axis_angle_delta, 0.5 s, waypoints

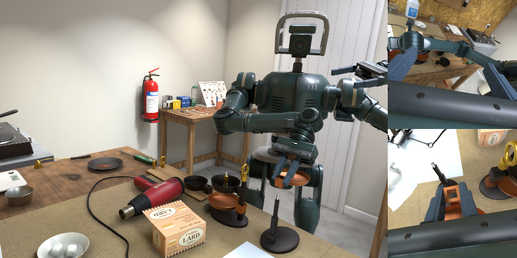R 589 -36 1072, 62 -34 -71, -47 -88 1, 23. L 303 140 1342, 40 -89 -21, -86 -44 26, 110. Base. Camera 1361 -77 1394, -93 -26 -25, -28 96 5

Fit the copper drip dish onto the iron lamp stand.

right position: 2.9 1.7 -0.2; rotation: 0.17 0.09 -0.98 3.6; gripper: 0.0
left position: 0.0 0.0 0.0; rotation: -0.66 -0.46 -0.60 0.1
base: 0.0 0.0 0.0
